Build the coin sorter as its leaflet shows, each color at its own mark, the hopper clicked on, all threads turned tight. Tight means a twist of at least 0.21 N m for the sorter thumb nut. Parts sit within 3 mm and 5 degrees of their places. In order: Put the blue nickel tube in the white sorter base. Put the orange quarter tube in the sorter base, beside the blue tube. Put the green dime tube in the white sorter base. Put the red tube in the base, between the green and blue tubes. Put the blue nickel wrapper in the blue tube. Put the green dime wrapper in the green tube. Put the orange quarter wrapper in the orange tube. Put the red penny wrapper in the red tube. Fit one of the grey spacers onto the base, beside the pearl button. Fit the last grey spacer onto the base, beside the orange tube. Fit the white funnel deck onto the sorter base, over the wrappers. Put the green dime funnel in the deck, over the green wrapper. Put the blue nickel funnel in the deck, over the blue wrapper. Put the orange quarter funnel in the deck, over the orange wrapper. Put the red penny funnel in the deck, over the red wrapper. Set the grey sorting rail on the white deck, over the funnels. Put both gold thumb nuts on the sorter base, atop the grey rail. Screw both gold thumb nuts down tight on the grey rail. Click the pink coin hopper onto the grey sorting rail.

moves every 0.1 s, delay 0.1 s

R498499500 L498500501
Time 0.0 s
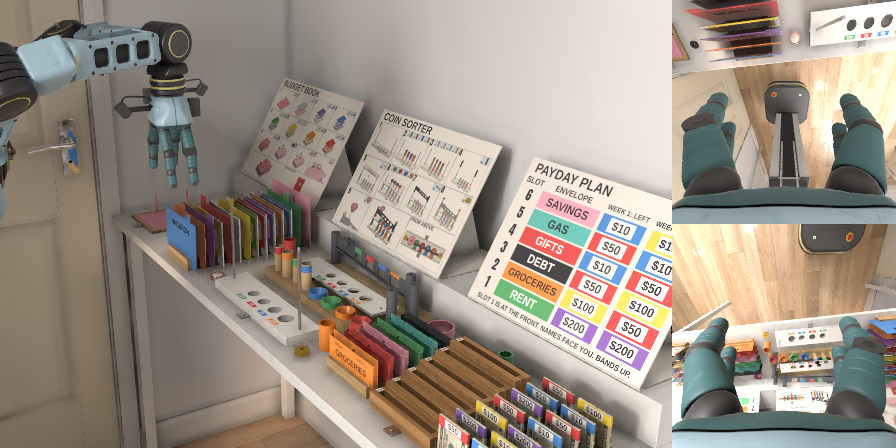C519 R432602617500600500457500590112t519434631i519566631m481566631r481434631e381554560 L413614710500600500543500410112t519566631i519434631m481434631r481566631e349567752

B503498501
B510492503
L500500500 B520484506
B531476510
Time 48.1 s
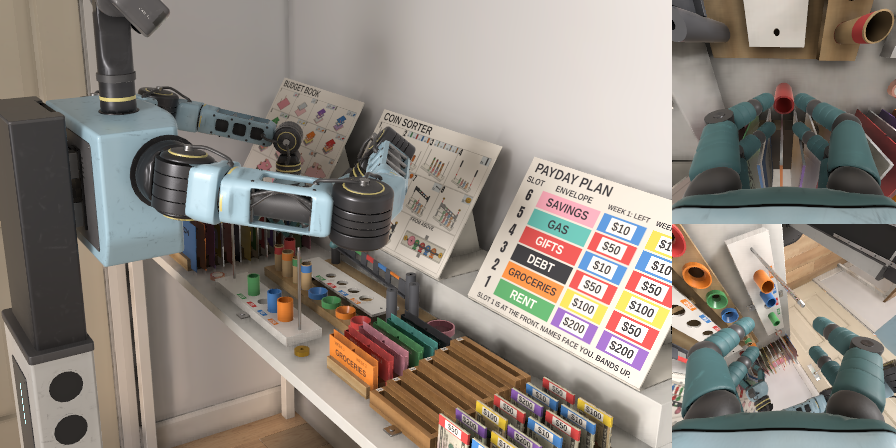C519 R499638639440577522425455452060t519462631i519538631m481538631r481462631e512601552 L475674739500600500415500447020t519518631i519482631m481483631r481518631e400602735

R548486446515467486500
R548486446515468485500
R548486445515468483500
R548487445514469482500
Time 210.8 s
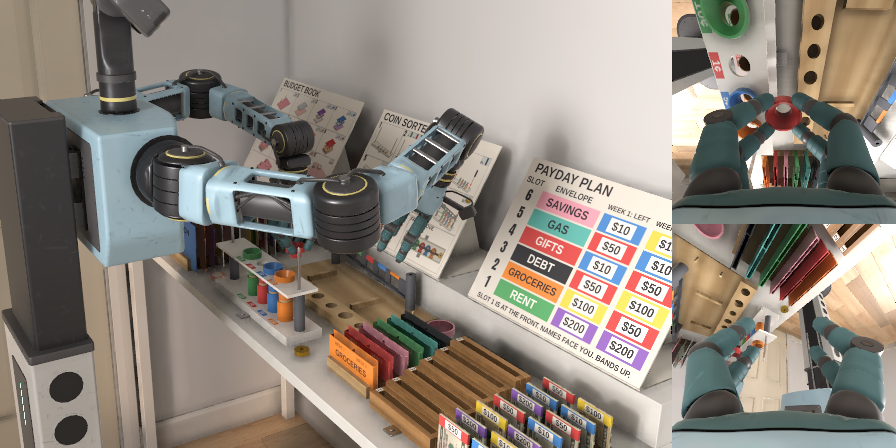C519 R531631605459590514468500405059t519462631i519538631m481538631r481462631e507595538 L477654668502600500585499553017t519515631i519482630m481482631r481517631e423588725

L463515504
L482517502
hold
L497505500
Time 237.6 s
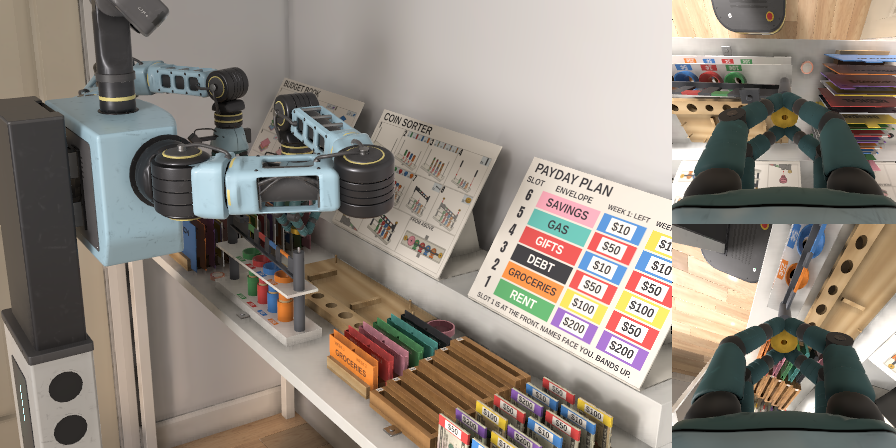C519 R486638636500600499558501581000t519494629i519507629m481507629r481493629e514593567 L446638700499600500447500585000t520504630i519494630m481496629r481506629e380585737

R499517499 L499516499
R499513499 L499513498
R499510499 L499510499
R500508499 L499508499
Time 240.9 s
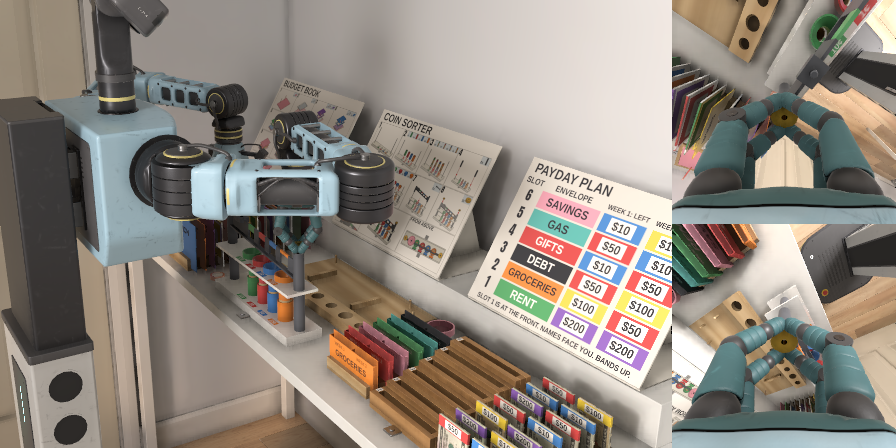C519 R486644636501600499401501516000t519495630i519507629m481507629r481494629e514594566 L446644700500600500441500420000t520502630i519494631m481497629r481506630e379589737

R499500499500554500500t499487502i500512502m500511502r500487502 L499500498500578501500t499499499i500508496m500503498r500494497
Rt500487502i500513502m500512502r500487502 L499499498500574501500t499509501i500496499m500492501r500505500e503500500
R499500499501514500500t500490501i500512502m500510502r500488502 L499500498500555500500t499516501i500488500m500485502r500512501
Rt500497500i500505501m500504501r500494501 L499500499500533500500t499516501i500486501m500485502r500514501
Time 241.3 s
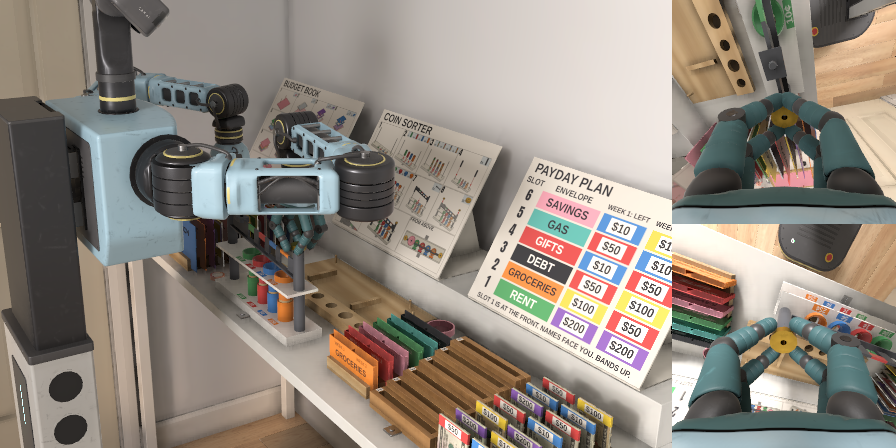C519 R486645636500600499425501566019t519482631i519517631m481517631r481483631e514594566 L446644700500600500401500487000t520507630i519492630m481493629r481508630e380589737

Rr500498500 L499499499500515500500t499513501i500487501m500486502r500513501
Ri500499500r500501500 Lt499505501i500494501m500493501r500505501
L500499499t499500500i500499500m500498500
Lt500498500m500501500r500499500
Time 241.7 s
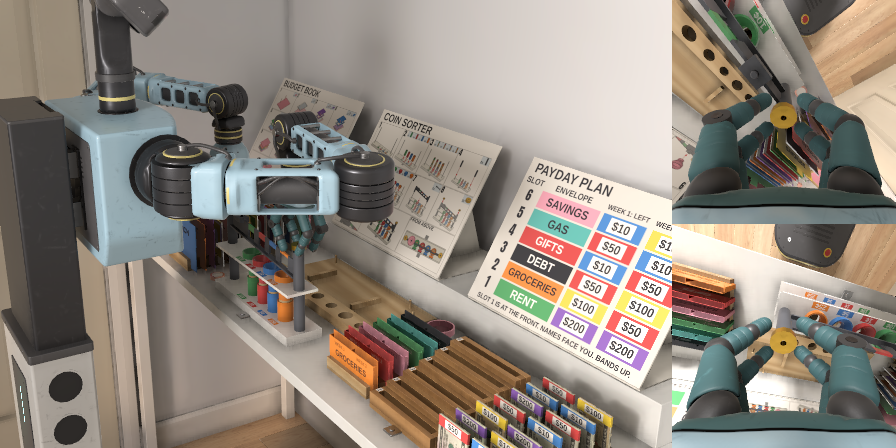C519 R485645636500600499426501568024t518480631i519520631m481520631r481480631e514594566 L446644700500600500400500507026t518521632i519479631m481479631r481521631e380589737

R499499499500496500500 L499500499500496500500
R499499499500477500500 L499500499500477500500i500501500
R499499499500454500500 L499500499500454500500m500501500
R499500499500436501500 L499499499500436500500
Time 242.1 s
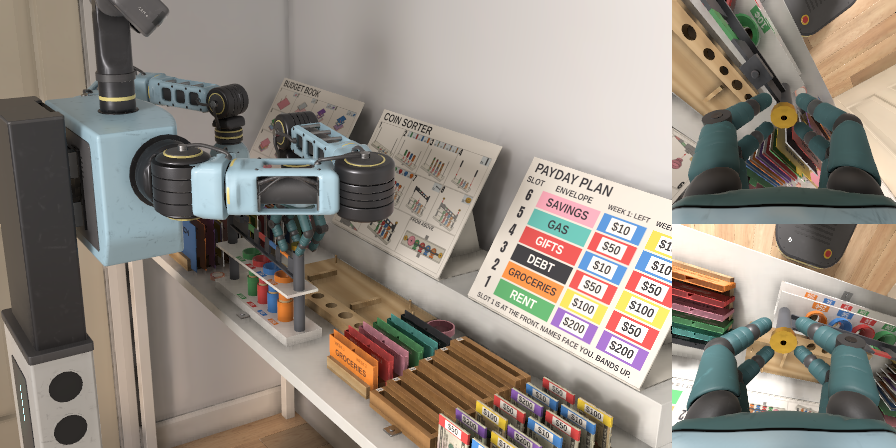C519 R485645636500600499420501560023t518480631i519520631m481520631r481481631e514594566 L446644700500600500400500496023t519520631i519480631m481480631r481520631e380589737

R500500499500427501500 L499499499500427500500e501496499
R500500499500423501500e500499500 L499499499500423500500
R500500498500422500500 L499500499500422500500
R499500498500422500500 L500500499500421500500
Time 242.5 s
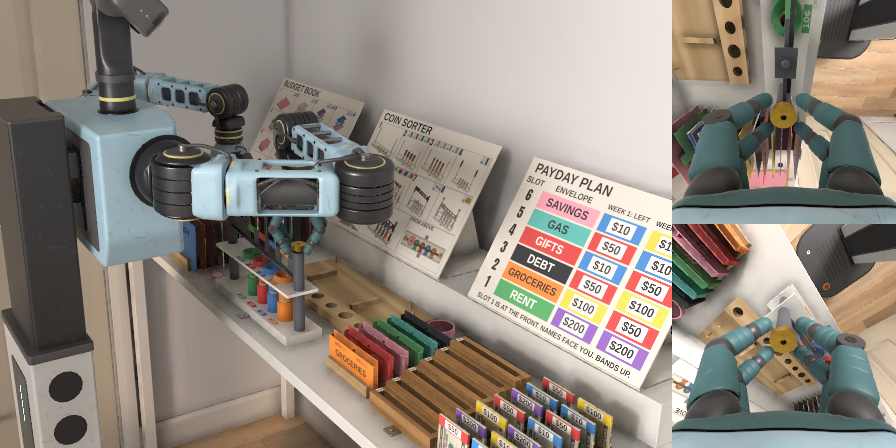C519 R486645636500600499401500489023t518480631i519520631m481520631r481481631e514595566 L446644700500600500430500429023t519520631i519480631m481481631r481520631e379588737

R499500499500422500500 L500500499501421500500
R499499499500421501500 L500499499501421500500
R499499499500421501500 L499499499501422500500
R499500499500421501500 L499499499500422500500
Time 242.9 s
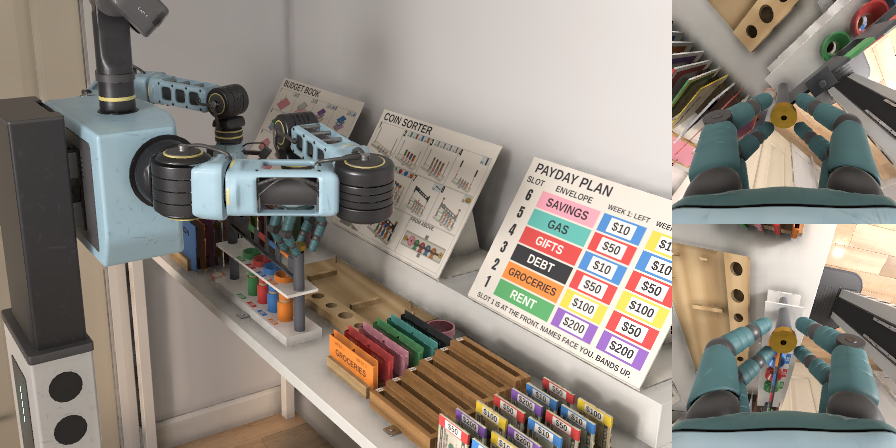C519 R485645636500600499441499419023t518480631i519520631m481520631r481481631e514595566 L446644700500600500505500400023t519520631i519480631m481481631r481520631e380588737

R499500499500421500500 L499500499500421500500e500499500
R499500499500421500500 L499500499500421500500
R500499499500422501500 L499500499501421500500
R500499499500422501500e500500500 L499499499501421500500
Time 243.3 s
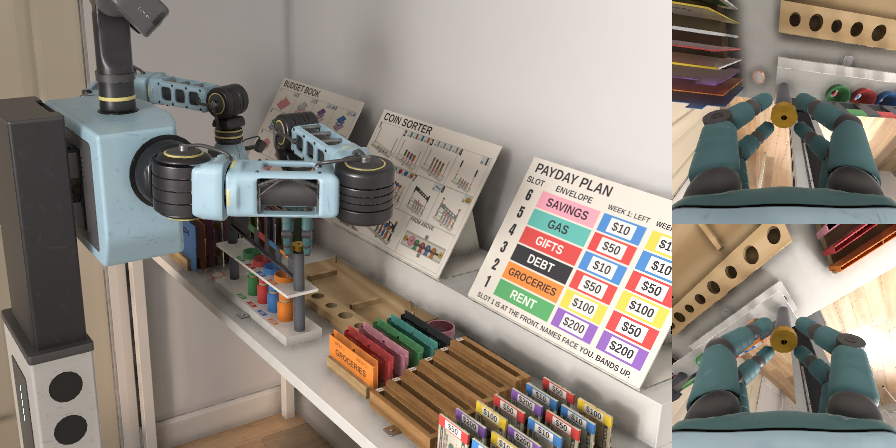C519 R485645636500600499520499402023t518480631i519520631m481520631r481481631e514596566 L446644700500600500577500436023t519520631i519480631m481481631r481520631e380588737

R500499499500422501500 L500499499501422500500
R499500499501421501500 L500499499500422500500e500496500
R499500499501421501500 L500499499500422500500
R499500499500421501500 L499499499500421500500
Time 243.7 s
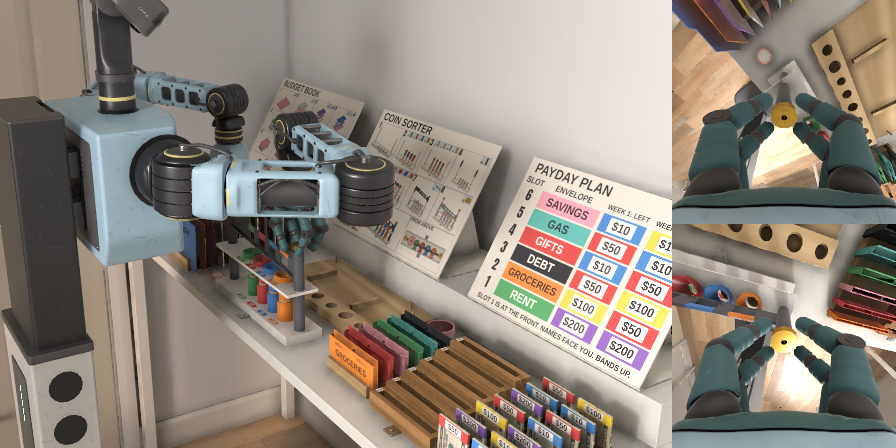C519 R485645636500600499586500448023t518480631i519520631m481520631r481481631e514596566 L446644700500600500599500513023t519520631i519480631m481481631r481520631e380588737

R500499499500421501500e500498501 L499500499500421500500
R500500499500421501500 L499500499501421500500
R500500499500422501500 L500500499501421500500e503498500
R499500499500422501500 L500499499500421500500
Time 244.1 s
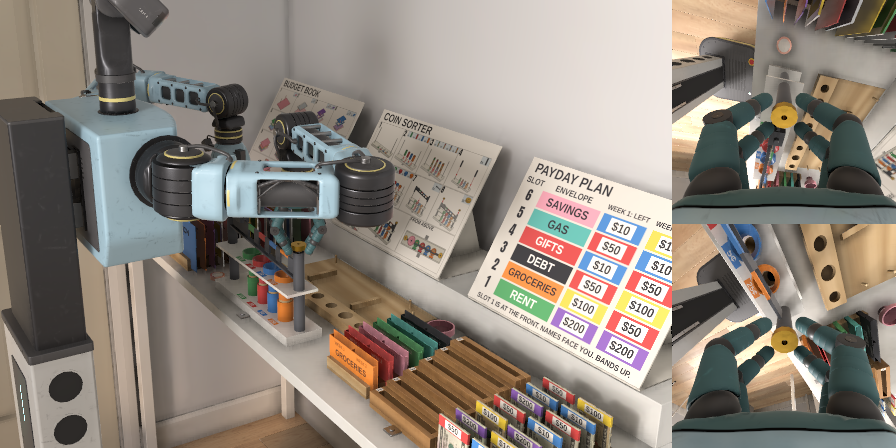C519 R485645636500600499596501529023t518480631i519520631m481520631r481481631e514596566 L446644700500600500557500582023t519520631i519480631m481481631r481520631e380588737

R499499499500422501500t500505500i500495500m500494500r500505500 L500499499500421500500t500494500i500505500m500505500r500495500
R499499499500421501500 L499499499500421500500
R499499499500425501500t500505500i500495500m500494500r500505500 L499500499500425500500t500494500i500505500m500505500r500495500e500497500
R500500499500444501500t500505500i500495500m500494500r500505500 L499500499500445500500t500494500i500505500m500505500r500495500
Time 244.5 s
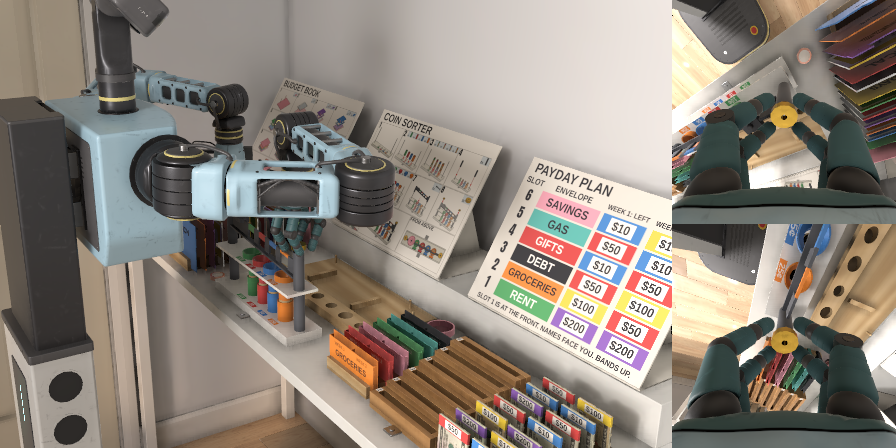C519 R485645636500600499544501590015t518484631i519516631m481515631r481484631e514596566 L446644700500600500477500597014t519514631i519484631m481484631r481516631e380587737

R499500499500467500500t500505500i500495500m500494500r500505500 L499500499500467500500t500494500i500505500m500505500r500495500
Rt500505500i500495500m500499500r500505500 L499499499t500494500i500505500m500505500r500495500
R499500499500499500500t500505500i500495500r500505500 L499499499500499500500t500499500i500505500m500505500r500495500
R499500499500521500500t500501499i500499499m500497499r500502499 L500499499500522500500t500497499i500502500m500502500r500499500
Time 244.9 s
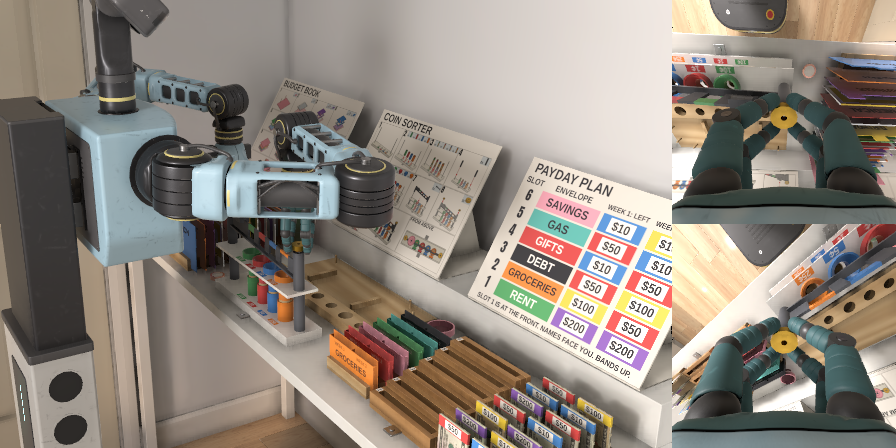C519 R485645636500600499507501600005t518490631i519511631m481511632r481489632e514597566 L446644700499600500443500582004t519509632i519489632m481489632r481511631e380587737

R499500499500545500500t500503498i500494497m500490496r500507497 L500499499500545500500t500494497i500507497m500507497r500494497
R500500500500564499500t500506497i500490495m500486494r500511495 L500500499500564500500t500491496i500511495m500511495r500489495
R500500499500574499500i500490496m500486494 L499499499500573500500t500492496i500512494m500511494r500487494
R499499499500577499500t500507497i500490495m500486494r500512494e500497499 L499499499500577500500t499492497i500512495m500511495r500489495e500499500
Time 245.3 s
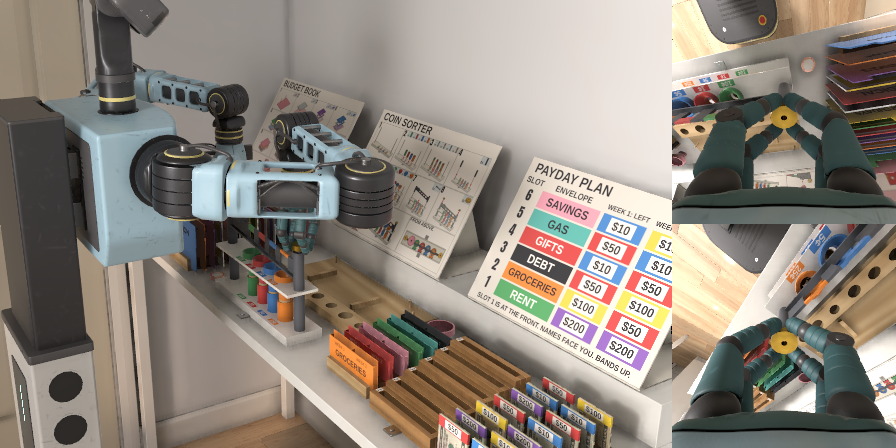C519 R486645636500600499549501587000t519492630i519508630m481509631r481492631e514597566 L446645700499600500484500599000t519505630i519492631m481493630r481508630e380588737

R499499499501578499500t500506497i500490495m500488494r500511494 L499499499500578500500t499492497i500513494m500511495r500488495
R499499499500579499500t500507497i500489495m500487494r500512494 L499498499500579500500m500511495
R499498499500579499500 L499498499500579500500t499492496
R499498499500579499500 L499498499500579500500i500513494m500511495r500489495
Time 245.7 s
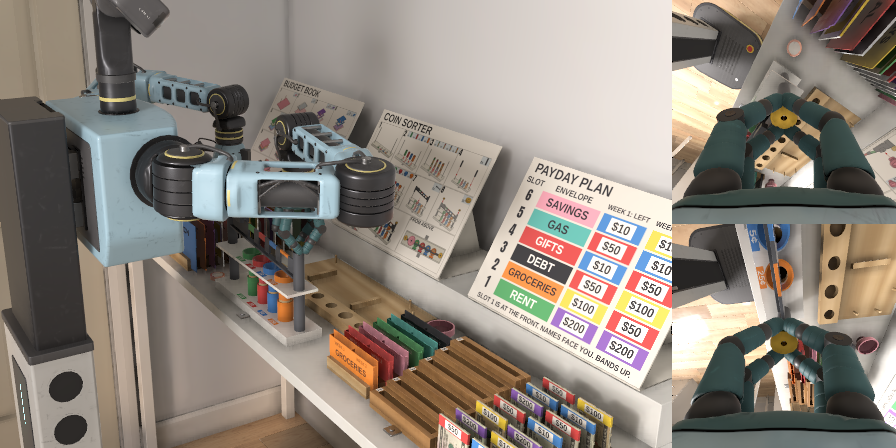C519 R486645636499600499597501523000t519494629i519506629m481506630r481493630e514596566 L446645700499600500561500579000t520503630i519493630m481495630r481506629e380588737

R499498499500579499500 L499498499500579500500e501500500
R499499499500579499500 L499499499500579500500
R499499499500579499500 L499499499500579500500
R499499499500578499500e500496500 L499499499500579500500
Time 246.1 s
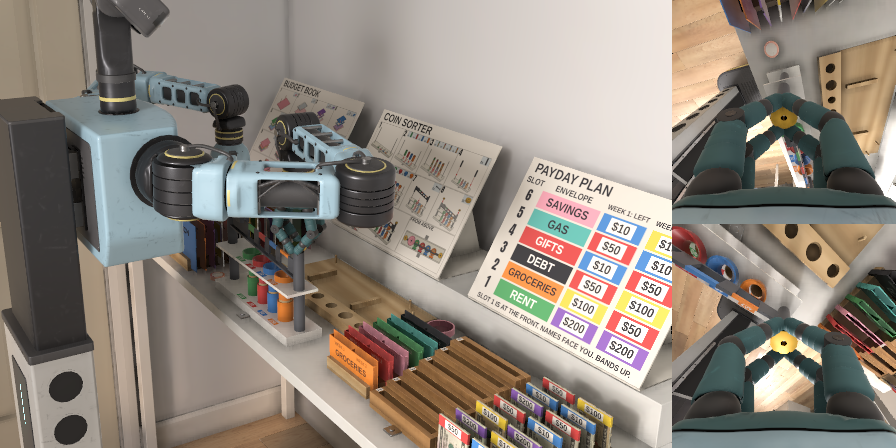C519 R486645636499600499583500444000t519494629i519506629m481506630r481493630e514596566 L446645700499600500600501508000t520503630i519493630m481495630r481506630e380588737

R499499499500578499500 L499498499500579500500
R499499499500579499500 L499498499499579500500
R499499499500579499500 L499498499499578500500e499498500
R499499499500579499500 L499499499499578500500
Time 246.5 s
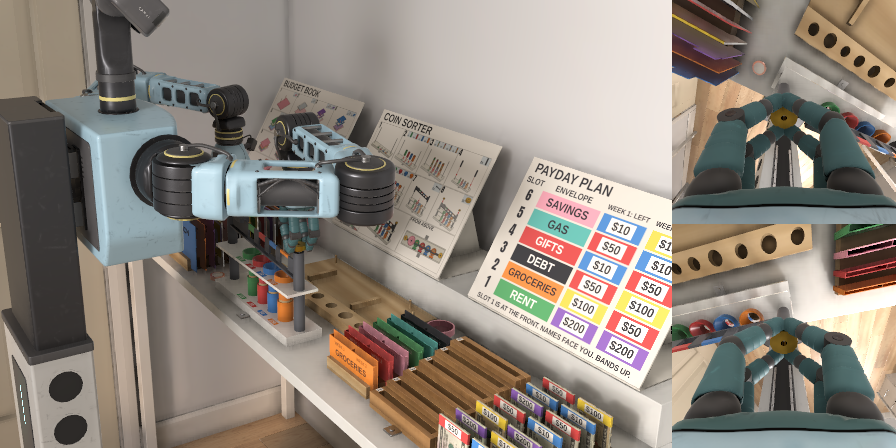C519 R486645636499600500515500401000t519494629i519506629m481506630r481493630e514596565 L446645700499600500573501432000t520503630i519494630m481495630r481506630e380589737

R499498499500579499500 L499498499500579499500
R499498499500579499500 L499498499500579499500
R499499499500579499500e500496502 L499498499500579500500
R499499499500579499500 L499499499500579500500
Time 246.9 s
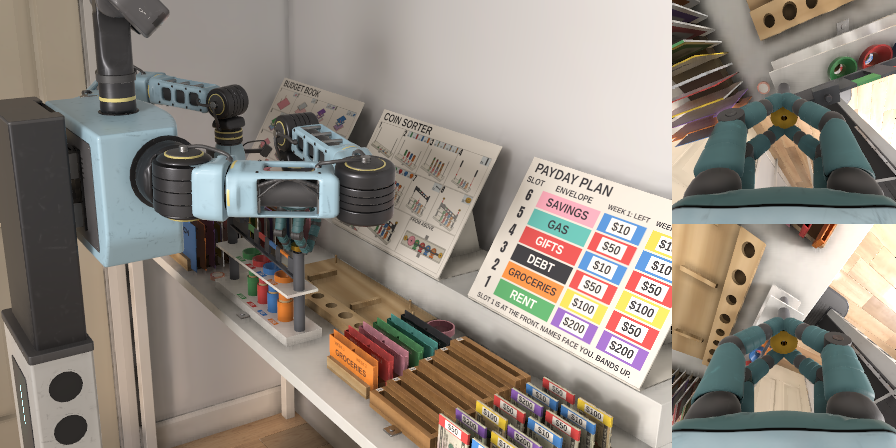C519 R486645636500600500437500422000t519494629i519506629m481506630r481493630e514596565 L446645700500600500500500400000t520503630i519494630m481496630r481506630e379589737

R499499499500579499500 L499499499500579500500
R499499499500579499500 L499499499500579500500
R499499499500578500500i500490495 L499498499500579500500e501500500
R499499499500578500500t499502499i500495497m500494497r500506497 L499498499500579500500t499499499i500507497m500505497r500495497
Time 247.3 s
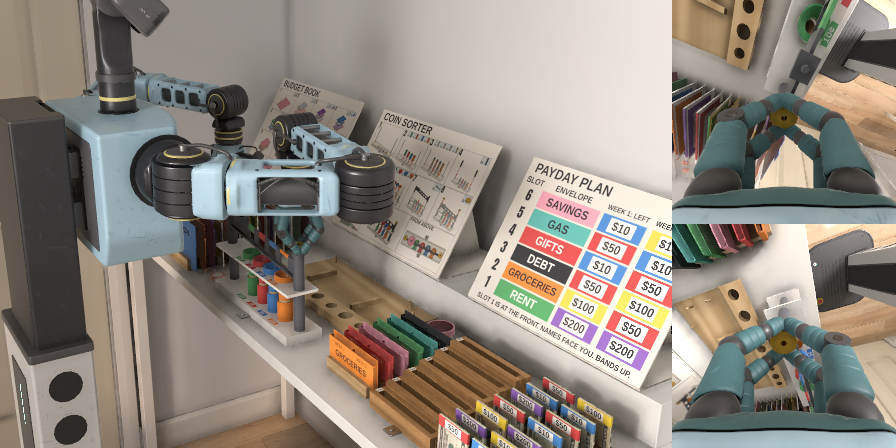C519 R486645636501600500400501494000t519494629i519506629m481506630r481493630e514595566 L446645700500600500426500433000t520503630i519494630m481496630r481506630e379590737

R499499499500575500500t499493501i500505500m500505500r500495500 L499498499500575500500t499509501i500496500m500494500r500505500
R499499499500556500500t499488501i500512501m500512501r500488501 L499499499500555500500t499515501i500488500m500486501r500513501
Rt500488501i500514502m500513501r500487501 L499499499500533500500t499515501i500487500m500485501r500513501
R499499499500515500500t500491501i500513502m500511501r500488501 Lt499512500i500488500m500486501r500511501
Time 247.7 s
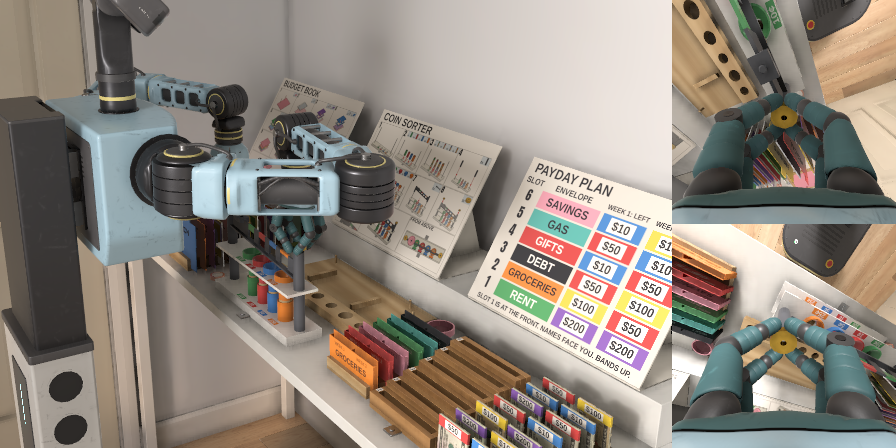C519 R485645636500600499421501562011t518485630i519513630m481513630r481487630e514595566 L446645700500600500400500499011t519514631i519487630m481488630r481513630e379590737

Rt500497501i500506501m500505501r500494501 Lt500504501i500495501m500493501r500505501
Ri500501500m500501500r500499500 Lm500499500r500501500
Rt500501500r500501500 Lt500498500i500501500
Li500501500m500502500
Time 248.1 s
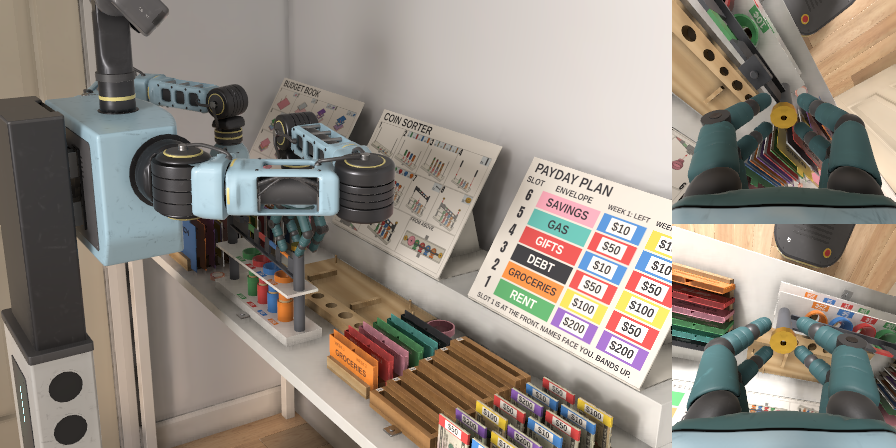C519 R485645636500600499427501568024t518480631i519520631m481520631r481479631e514595566 L446645700500600500400500507025t519520631i519479631m481479631r481520631e379590737

R499500499500496500500i500499500 L499499499500496500500
R500500498500477500500 L499499499500477500500
R500500499500454500500e500498500 L500499499500455500500e503496499
R500499499500436500500 L500499499500436500500
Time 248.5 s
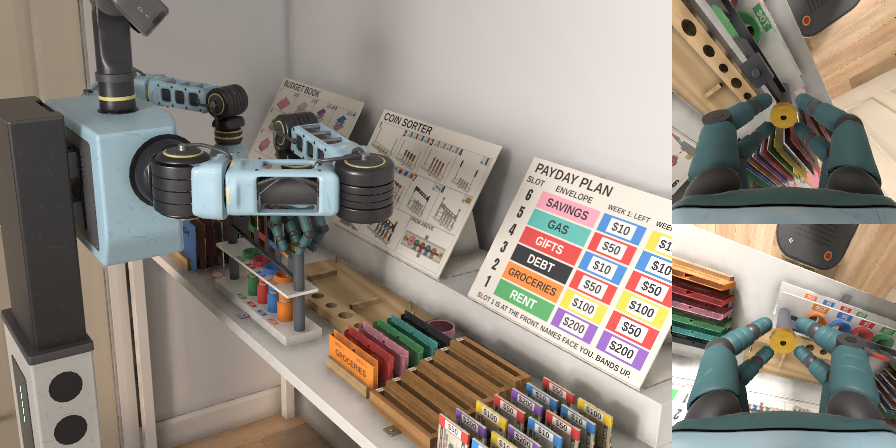C519 R485645636500600499416501554023t518480631i519520631m481520631r481480631e514595566 L446645700500600500401500489023t518519631i519480631m481481631r481520631e379590737

R499499499500426501500 L500499499500427500500
R499499499500423501500 L499500499500423500500
R499499499500422501500 L499499499500422500500
R499500499500422500500 L499500499500421500500e502497499
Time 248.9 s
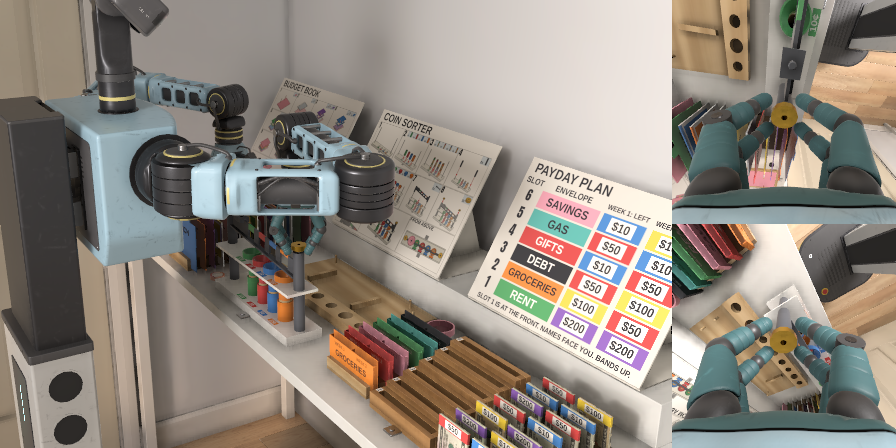C519 R485645636500600499402500479023t518480631i519520631m481520631r481480631e514595566 L446644700500600500437500422023t518519631i519480631m481481631r481520631e380589737

R499500499500422500500 L499500499500421500500
R499500499500421500500 L499500499501421500500
R500500499500421501500 L499499498501422500500
R500499499500421501500 L499499498501422500500
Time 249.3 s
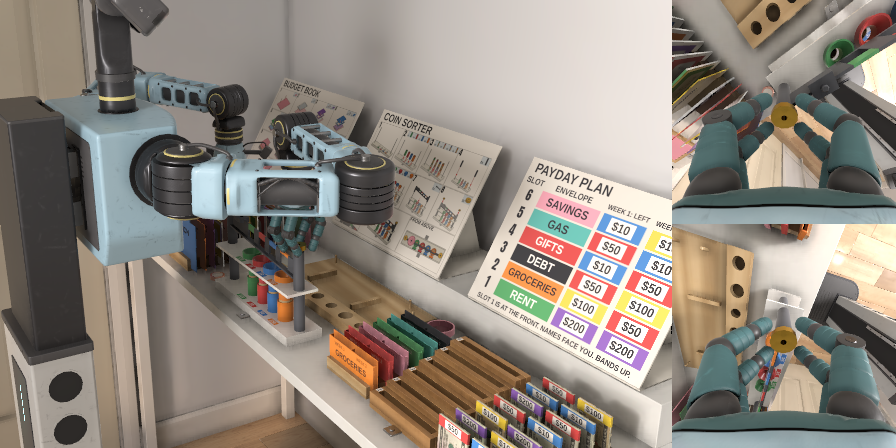C519 R485645636500600499450499414023t518480631i519520631m481520631r481480631e514596566 L446645700500600500515500401023t518519631i519480631m481481631r481520631e380589737

R500499499500421501500e500499499 L499499499500422500500e502498499
R499499499501421501500 L499499499500421500500
R499500499501421501500 L499499499500421500500
R499500499500422501500 L499500499500421500500
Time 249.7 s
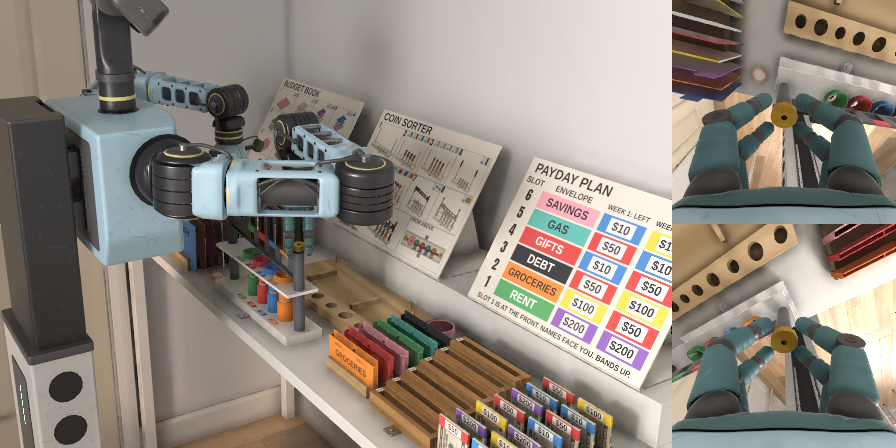C519 R485645636500600499530499405023t518480631i519520631m481520631r481480631e514596566 L446644700500600500583500444023t518519631i519480631m481481631r481520631e380588737

R500500499500422500500 L500500499501421500500e502497500
R500499499500422500500 L500500499501421500500
R500499499500421501500 L500499499501421500500
R499499499500421501500 L499499499500422500500
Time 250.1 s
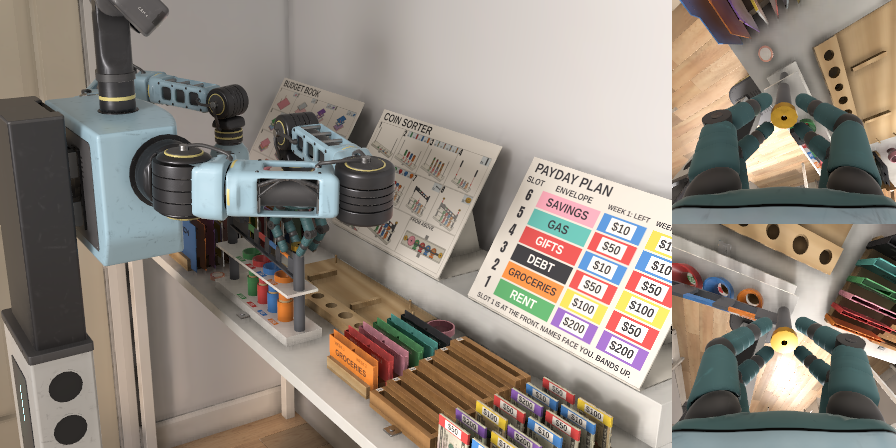C519 R486645636500600499591500457023t518480631i519520631m481520631r481480631e514596566 L446645700500600500597500524023t518519631i519480631m481481631r481520631e380588737

R499500499500421501500 L499499499500422500500
R499500499500421501500e500499500 L499500499500422500500e500498500
R499500499500421501500 L499500499500421500500
R499500499500421501500 L500499499500421500500
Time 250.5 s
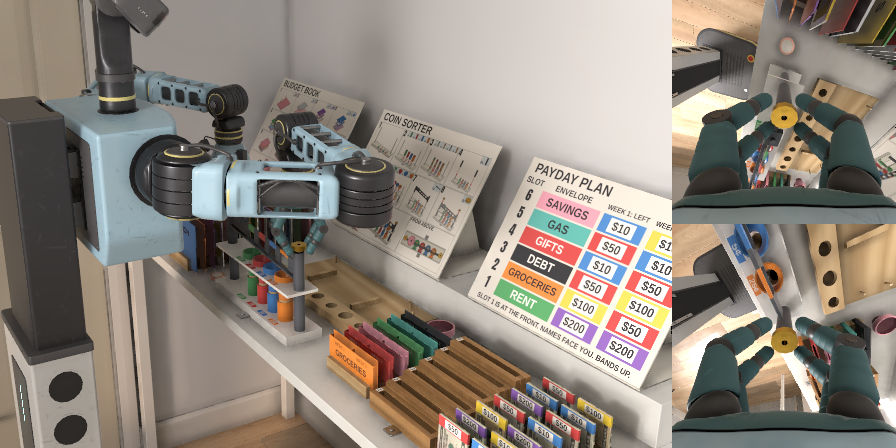C519 R485645636500600499592500539023t518481631i519520631m481520631r481480631e514596566 L446645700500600500548500588023t518519631i519480631m481481631r481520631e380588737

R500499499500422501500t500505500i500495500m500495500r500505500 L500499499500421500500t500496500i500505500m500505500r500496500
R500499499500422501500 L500499499500421500500e503497499
R500499499500425501500t500505500i500495500r500505500 L499500499500425500500t500496500i500505500m500505500r500496500
R499500499500444501500t500505500i500495500m500495500r500505500 L499499499500444500500t500496500i500505500m500505500r500496500
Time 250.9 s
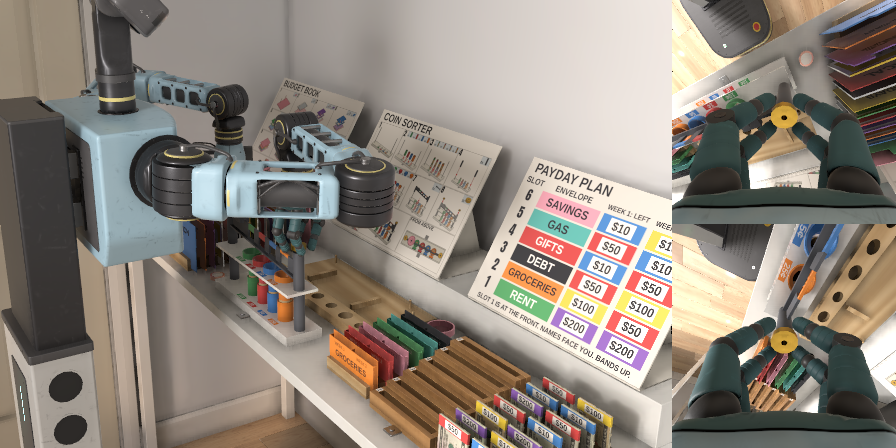C519 R486645636500600499535501594014t518485631i519515631m481515631r481484631e514597566 L446644700500600500468500595015t518516631i519485631m481485631r481516631e380587737

R499500499t500505500i500495500m500495500r500505500 Lt500496500i500505500m500505500r500496500
Rt500505500i500495500m500495500r500505500 Lt500496500i500505500m500505500r500496500
R499500499500499500500t500505500i500495500m500495500r500505500 L499500499500499500500t500496500i500505500m500505500r500496500
R499500499500521500500t500501500i500499500m500499500r500501500 L499500499500522500500t500496500i500505500m500501500r500496500
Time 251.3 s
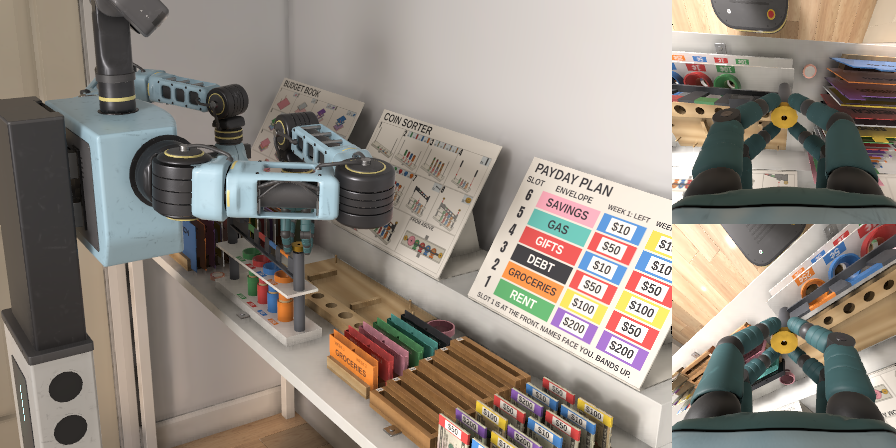C519 R485645636500600499507501600004t518491632i519511632m481511631r481489631e514597566 L446644700500600500443500582006t518511631i519489631m481489632r481512631e380587737

R499500499500545499500t500504498i500494497m500494497r500506497 L499500499500545500500t500499500i500502499m500502499r500499500
R500500499500564499500t500507496i500488494m500488494r500511494e500497500 L500500499500564500500t500497498i500507496m500508496r500493497
R500500499500574499500t500510495i500486493m500484492r500514493 L500500499500573500500t500494497i500512494m500513494r500487494
R499499499500577499500t500508496m500486493 L499499499500577500500t500491496i500515493m500515493r500485493
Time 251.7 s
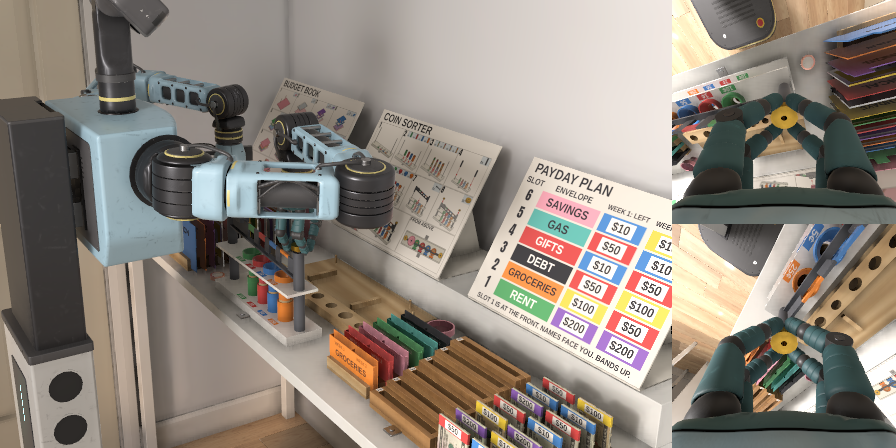C519 R486645636500600499557501582000t519494630i519506629m481507629r481493629e514597566 L446645700499600500493500600000t519508630i519493630m481494630r481508630e380588737

R499498499500578499500t500507497m500489495 L499499499500578500500t500493497i500513494e501498500
R499498499500579499500 L499499500500579500500m500511495
R499498499500579499500 L499498500500579500500
R499498499500579499500 L499498500500579499500r500490496
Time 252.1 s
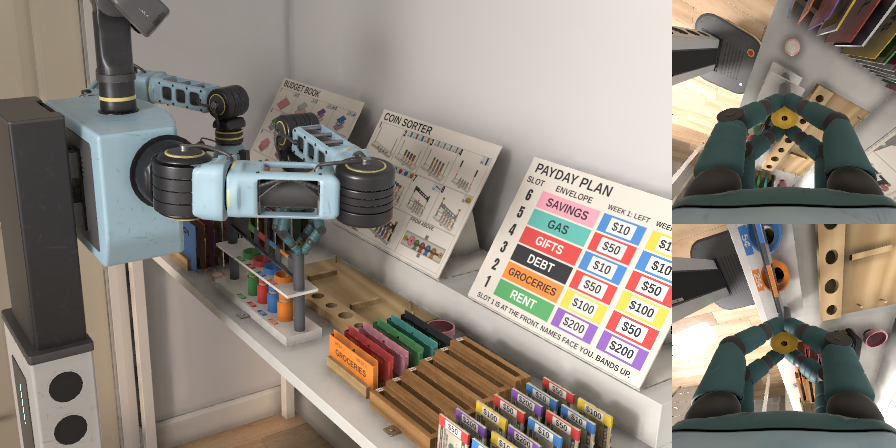C519 R486645636499600499599501513000t519494629i519506629m481507629r481493629e514597566 L446645700499600500569501572000t519506629i519494630m481496629r481507629e380588737

R499499499500579499500e500495500 L499498499500579499500
R499499499500579499500 L500498499500579499500
R499498499500579499500 L500499499500579500500e500499501
R499498499500578499500 L500499499500579500500
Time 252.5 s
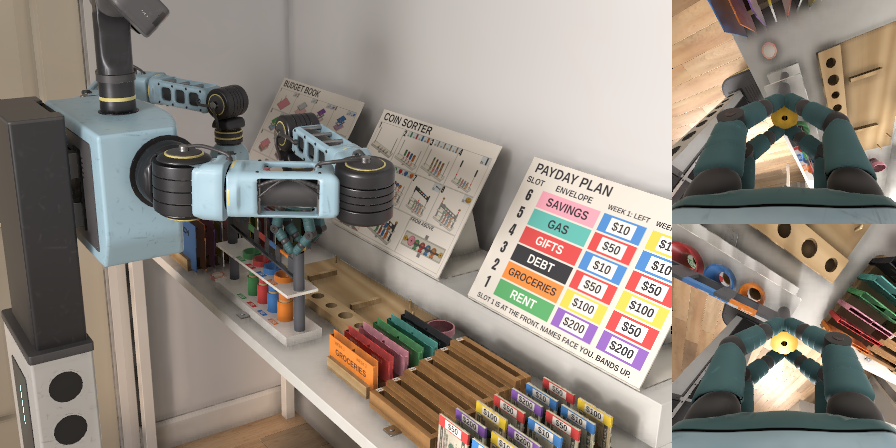C519 R486645636499600499577500436000t519494629i519506629m481507629r481494629e514596566 L446645700500600500600500498000t519506629i519494630m481496629r481506629e380588737

R499498499500578499500 L500498499500579500500
R499499499500579499500 L500498499500578500500
R499499499500579499500 L500499499500578499500
R499499499500579499500 L500499499500579499500e499498500
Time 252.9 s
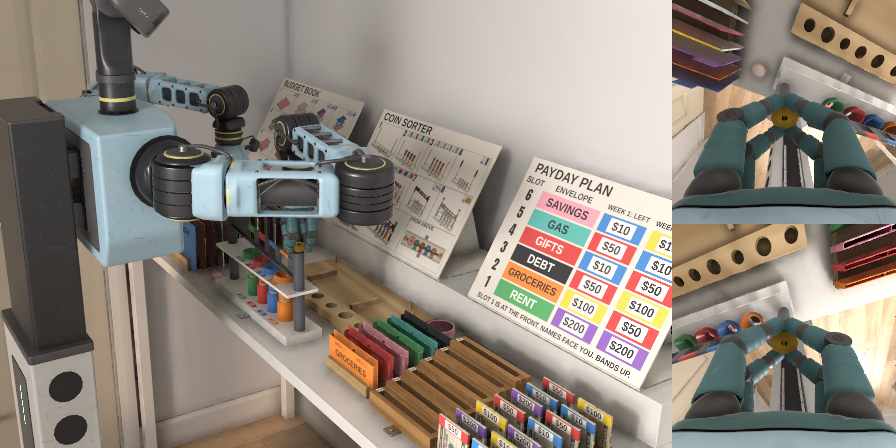C519 R486645636500600500505500400000t519494629i519506629m481507629r481494629e514596565 L446645700499600500566501425000t519506629i519494630m481496629r481506629e380589737

R499498499500579499500 L500499499499579500500
R499498499500579499500i500489495 L500498498500579500500
R499498499500579499500 L500498498500579500500
R499499499500579499500 L499499498500579500500
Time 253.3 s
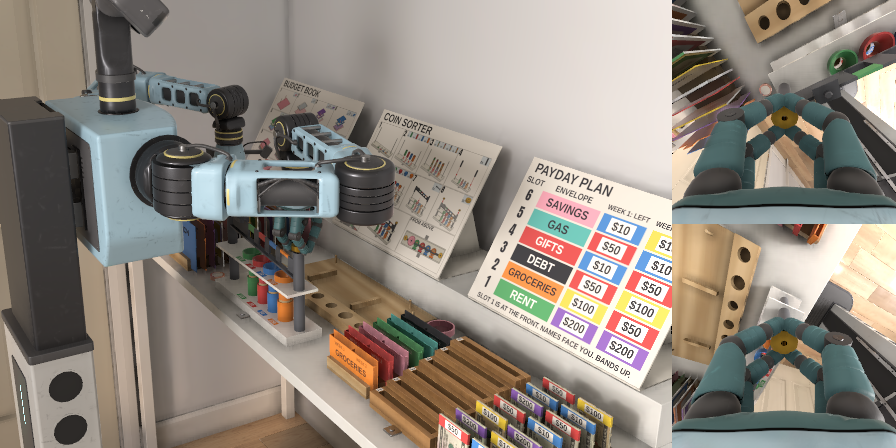C519 R486645636500600500429500429000t519494630i519506630m481507629r481494629e514596566 L446645700500600500489500401000t519506629i519494630m481496629r481506629e380588737

R499499499500579499500e501496500 L499499498499579500500
R499499499500579499500 L499499498499579500500
R499498499500578499500 L499498498499579500500t499495498
R499498499500578499500t499502499i500495497m500495498r500505498 L499498498500579500500t499499499i500506497m500505497r500495497e501498500
